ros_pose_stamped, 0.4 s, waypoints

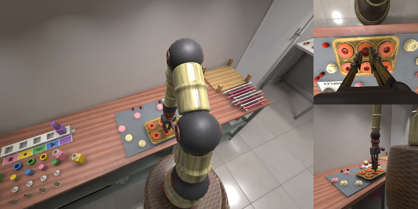R 368 -213 95, 0 0 -100, 26 97 0, 21. Camera 36 144 1044, 47 -37 -80, -61 -79 0
pose: {position: {x: 0.3684, y: -0.2128, z: 0.0954}, orientation: {x: -0.129, y: -0.992, z: 0.000, w: 0.002}}
gripper: {position: 0.0210}

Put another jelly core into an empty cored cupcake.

pose: {position: {x: 0.3678, y: -0.2134, z: 0.0927}, orientation: {x: -0.129, y: -0.992, z: -0.002, w: 0.001}}
gripper: {position: 0.0209}
